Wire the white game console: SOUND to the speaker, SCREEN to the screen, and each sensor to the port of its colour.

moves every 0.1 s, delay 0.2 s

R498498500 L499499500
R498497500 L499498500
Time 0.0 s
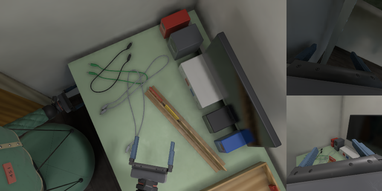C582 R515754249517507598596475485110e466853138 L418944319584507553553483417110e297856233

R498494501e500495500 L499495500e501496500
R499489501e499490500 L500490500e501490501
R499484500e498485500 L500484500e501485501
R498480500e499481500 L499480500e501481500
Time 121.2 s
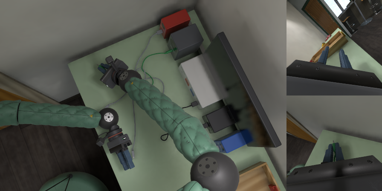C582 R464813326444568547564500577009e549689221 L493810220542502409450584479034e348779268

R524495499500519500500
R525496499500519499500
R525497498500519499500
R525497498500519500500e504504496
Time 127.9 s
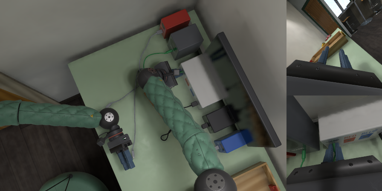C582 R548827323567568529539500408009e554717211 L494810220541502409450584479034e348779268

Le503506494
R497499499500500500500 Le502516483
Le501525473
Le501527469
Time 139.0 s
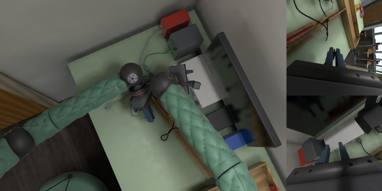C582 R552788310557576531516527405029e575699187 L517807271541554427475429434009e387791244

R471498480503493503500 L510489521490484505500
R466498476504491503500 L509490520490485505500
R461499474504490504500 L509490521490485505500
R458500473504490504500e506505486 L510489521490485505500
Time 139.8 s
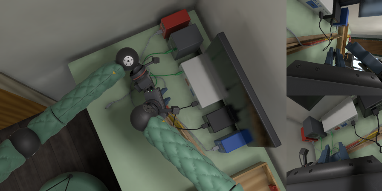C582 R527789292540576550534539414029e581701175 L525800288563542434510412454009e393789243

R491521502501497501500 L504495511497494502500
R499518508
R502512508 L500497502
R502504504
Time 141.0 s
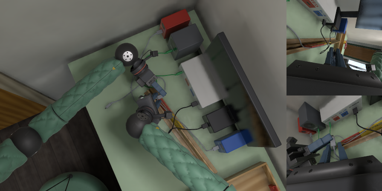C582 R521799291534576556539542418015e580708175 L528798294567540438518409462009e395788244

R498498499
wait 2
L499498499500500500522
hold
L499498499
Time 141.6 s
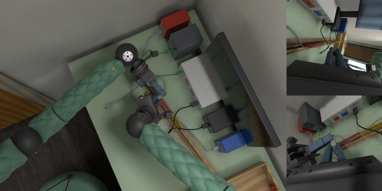C582 R521799291534576556539542418015e580708175 L527798294567540438518409462011e395788244

hold
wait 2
L495497503
L489493508
L483493515503499502500e498493511
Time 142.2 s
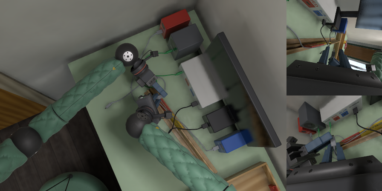C582 R521799291534576556539542418015e580708175 L527798294567540438518409462031e394788245

L479496520507499505500
R500497501499500500500 L476501523511498508500
R503496505498500499500 L474505526513498509500
R511494511496500498500 L473510527514497511500
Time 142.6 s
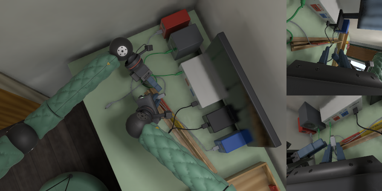C582 R521799291534576555539542418015e580707175 L520797302565549443525414454031e389786249

R522493518493500497500 L473511527515497511500e486489520
R532493524491500496500 L474512527515497511500e488489518
R537497528489501495500 L475513526514498511500e489489518
R534510525488501494500 L478512524513498510500e491490516
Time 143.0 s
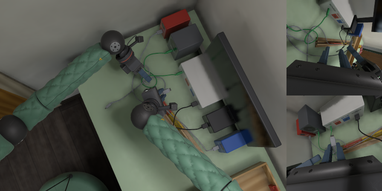C582 R530797299537579548540533415015e579703179 L509802313558570458540431439031e379784257

R524529518488500494500 L481511520511498509500
R514543508489500494500e478517533 L484508516509498507500
R506549501489500494500 L488505511507499504500
R503546498490501495500 L491502507504500502500
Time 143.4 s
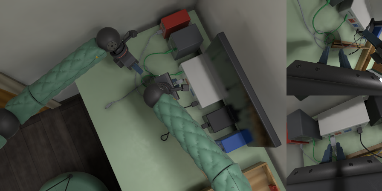C582 R541808307544583534542514410015e573704190 L501807322549583472549447431031e374782262

R503539498492501496500 L495500503502500501500
R505529500494500497500
R506520501
R504511501
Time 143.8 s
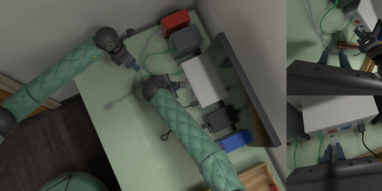C582 R543825307549584524542501409015e567710197 L499808325547585476551451429031e372781263

R502504500
hold
hold
hold
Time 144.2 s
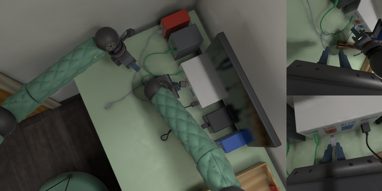C582 R545829308549584523542500409015e565714199 L499808324547585476551451429031e372781263

hold
R500497500 L499498499
R501497501
R502498501
R502498501
R503498501
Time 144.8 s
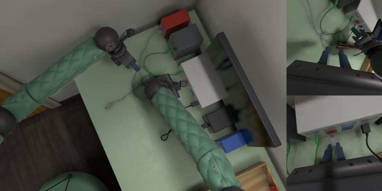C582 R546829308549584523542500409015e565714199 L499808324547585475551451429031e372781263

R504498502
R505498502
R505498502
R505498501
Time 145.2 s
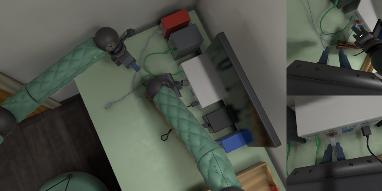C582 R547829309550584523542500409015e565714199 L499808324547585475551451429031e372781263

R505498501
R506498501e494502507
R507498501
R507498501
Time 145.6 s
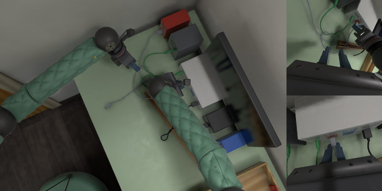C582 R549829310549584523542500409015e565714199 L499808324547585475551451429031e372781263

R509498502
R510498502
R511498503
R512498503
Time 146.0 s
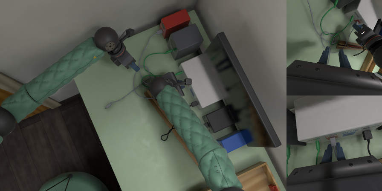C582 R550829310548585522542500409015e565713199 L498808324547585476551451429031e372781262

hold
hold
R508499502
R503499501
R500499500
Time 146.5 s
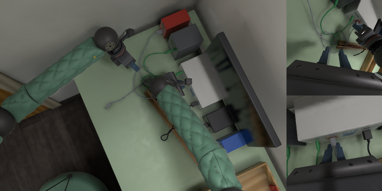C582 R550829310548585522542500409015e565713199 L499808324547585475551451429031e372781263

R498498499
R498498499
R498498499
hold
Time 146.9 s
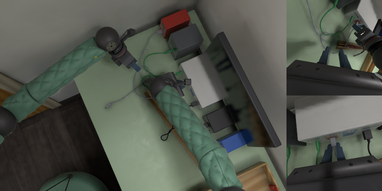C582 R550829310549584523542500409015e565713199 L499808324547585475551451429031e372781263

hold
R498498499500500500516
hold
R497498499
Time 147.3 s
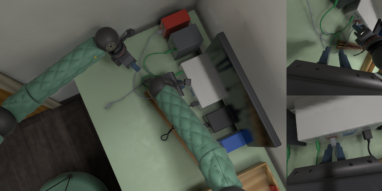C582 R550829310550584523542500409015e565713199 L499808324547585475551451429031e372781262

hold
hold
hold
R499497499
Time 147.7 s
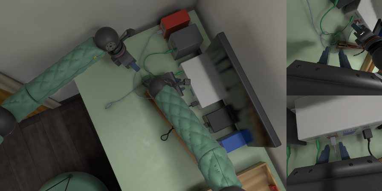C582 R549829310549584523542500409031e564713199 L499808324547585475551451429031e372781262

R495491497
R489483495
R482475493500499500500
R475471490500498500500
R466470488500497500500e500488504
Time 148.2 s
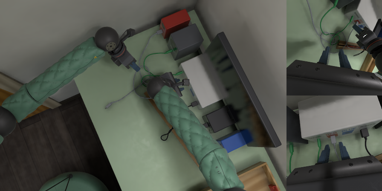C582 R545823308549584523542500409031e566710198 L499808324547585475551451429031e372781262

R459474486500496499500e498490506
R453482484500496499500e494496510
R449488483500496499500e492502511
R448493483500495500500e489505514
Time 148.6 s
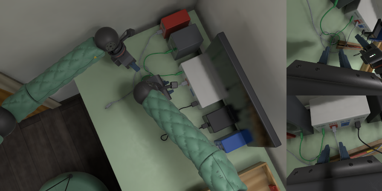C582 R532814303549584526547500411031e568705198 L499808324547585475551451429031e372781262

R447496483500495500500e487506516
R448498483500496499500
R448498483500496499500
R449499483500496500500
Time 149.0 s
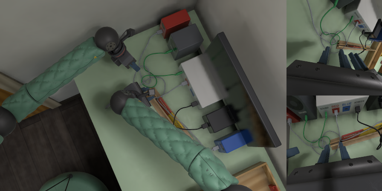C582 R508811295547583530553500415031e563706203 L499808324547585475551451429031e372781263

R448499482500496500500
R448499483500496499500
R448498483500496499500e478509522
R448498483500495500500
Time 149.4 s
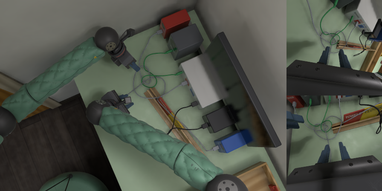C582 R487811288546583533558500418031e557710210 L499808324547585475551451429031e372781263

R449499483501496500500
R452504484501496499500
R458510487500496499500
R476520494
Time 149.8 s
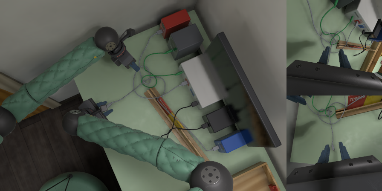C582 R466812281544582536563501422031e547714218 L499808324547585475551451429031e372781263

R492527500500499500500
R503524503
R504517502
R503508501
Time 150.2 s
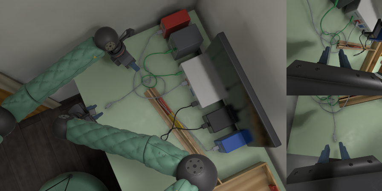C582 R460822280544582537565500424031e541722221 L499808324547585475551451429031e372781263

R500502499
R499499499e499498502
hold
hold
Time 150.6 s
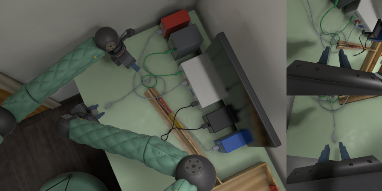C582 R461824281544582537565500424031e541722221 L499808324547585475551451429031e372781263

hold
hold
R501498499
hold
R501499499
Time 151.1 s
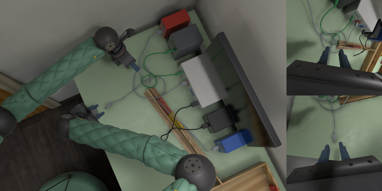C582 R461824281544582537565500424031e541722221 L499808324547585475551451429031e372781263

R500499499
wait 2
R502504501500499500500
R505509503
R508514505500499500500
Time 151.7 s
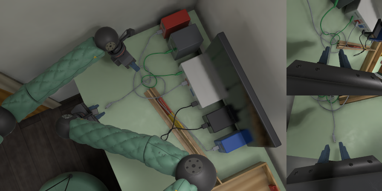C582 R461824281544582537565500424031e541722220 L499808324547585475551451429031e372781263

R508516506
R507515505
R506513504500499500500
R504510503
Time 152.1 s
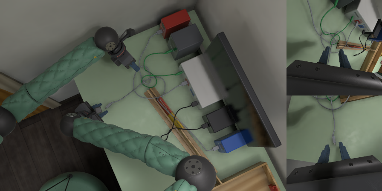C582 R464830283543582537566500425031e541724220 L499808324547585475551451429031e372781263

R503507501
R500503500
hold
hold
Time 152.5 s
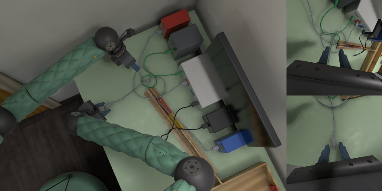C582 R466835285543582538566500425031e541726219 L499808324547585475551451429031e372781263

hold
R500498499500500500469
hold
hold
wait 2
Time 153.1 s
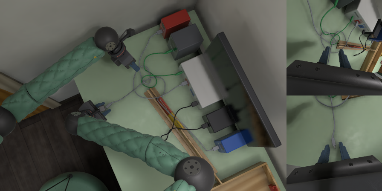C582 R466835285543582538566500425014e541726219 L499808324547585475551451429031e372781263

hold
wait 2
R500490499
R501481499501498499500
R504479500502494496500
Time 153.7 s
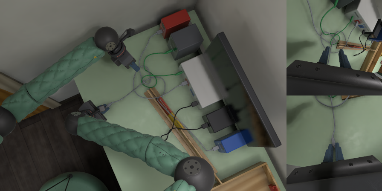C582 R466834285543582538566500425009e541726219 L499808324547585475551451429031e372781263

R507481501502490493500
R509484501502488491500e501479507
R511486502502486490500e501480506
R511488501502485489500e501482505
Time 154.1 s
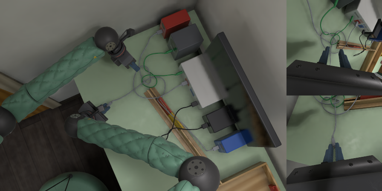C582 R468827285544578544574497432009e543721219 L499808324547585475551451429031e372781263

R512490501503485489500e502485503
R512490501503485489500e507493496
R513491501502485489500e512501489
R513491501503485489500e514506485
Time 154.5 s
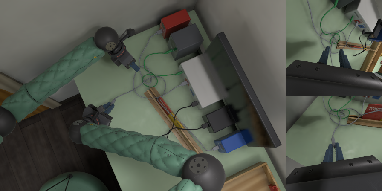C582 R474823287544568558586485452009e546711220 L499808324547585475551451429031e372781263

R512492501503485489500e516506483
R512493501503484489500e516508481
R512493502503484489500e516506481
R513493501503485489500e517505480
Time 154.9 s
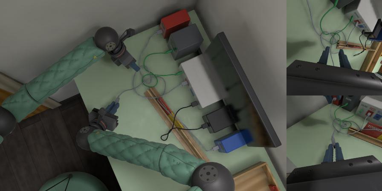C582 R479820287540559570592472471009e552713213 L499808324547585475551451429031e372781263

R512493501503485489500e517505479
R512493501503484489500e518505477
R512493501503485489500e517504477
R512495500502485489500e517504476
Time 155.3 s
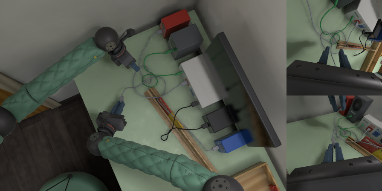C582 R485817288532550580590458490009e560714204 L499808324547585475551451429031e372781263

R511494501502484489500e516504476
R510494501503484490500e516504475
R511494501503485490500e515504475
R511494501503485489500e514504475
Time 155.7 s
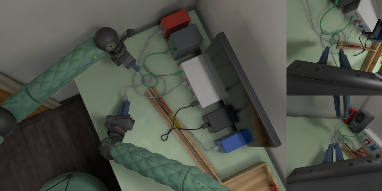C582 R490815289520543588583444509009e568716193 L499808324547585475551451429031e372781263

R510494500503485489500e514502475 L498498499
R510494499503484489500e513503474 L499497494500503499500
R510494500503484490500e511503476 L499495489501506497500
R511494500503485489500e510496482 L499494484502510496500
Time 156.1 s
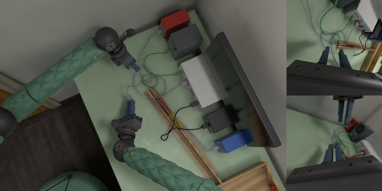C582 R495813289506537593569432523009e574716182 L499808323547585475549451428031e372781262

R511494500502485489500e508491488 L499493482502513495500
R510495501502484489500e508494486 L500492478502516494500
R510495500502484490500e508500481 L499492476503517493500
R510495499503485490500e507499483 L500492475503517493500
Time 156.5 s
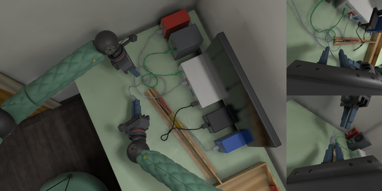C582 R500812290491534594551421534009e579713173 L499806316548582469532451419031e370782261

R511495498503485489500 L500493474503518492500
R510495499503485489500 L500496474503518493500
R510495499502485490500 L501497474503518493500
R509496499502487491500 L503498475503517493500
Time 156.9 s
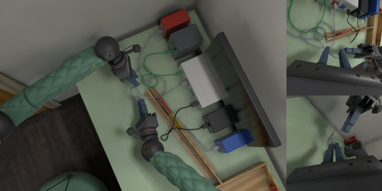C582 R505810289475533591530413539009e583711166 L500804305547579461505453412031e368784260

R508496499501490492500 L504502475502516493500e511502496
R506496499501492494500 L506507476502513495500e513503493
R504496499501494496500 L508512478501508496500
L508513483500504498500
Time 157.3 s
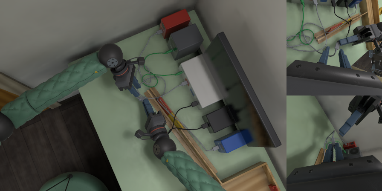C582 R509810289466534587514410541009e584709163 L502805296545577454483456412031e369785259

R499498499 L506512488
L503506494
hold
hold
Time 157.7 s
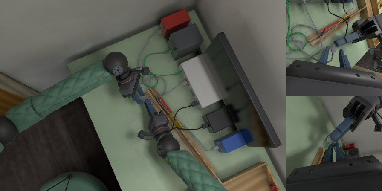C582 R510809289463535586511409541009e585708162 L506810290544576452477457413031e371787255

hold
hold
R497497500
hold
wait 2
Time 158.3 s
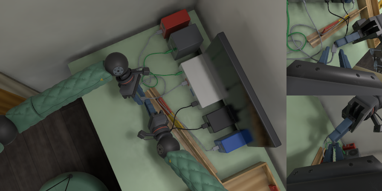C582 R510809289463535586511409541009e585708162 L506810290544576452477457413031e371787255

L499498500501500500469
hold
R498498499 L499498499500500500500
hold
hold
